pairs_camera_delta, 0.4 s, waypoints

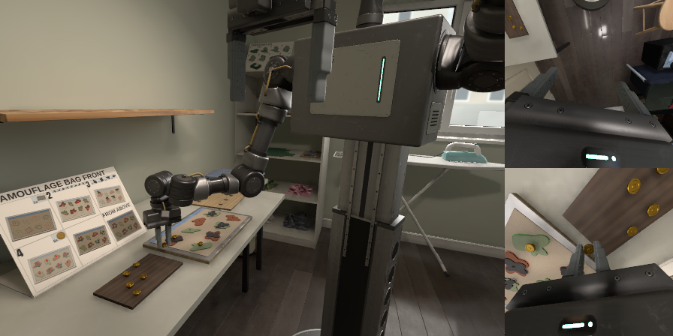R -297 252 890, -2 97 23, -79 12 -60, 19. L 24 -91 317, -2 97 23, 72 18 -67, 110. Base. Camera 524, 2 -97 -23

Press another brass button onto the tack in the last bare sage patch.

R: position x=+31 y=-28 z=+126 rotation rx=+0.2 ry=+0.1 rz=-0.2 grip=-19 | L: position x=+0 y=+0 z=+0 | base forward=+0 left=+0 turn_left=+0.0
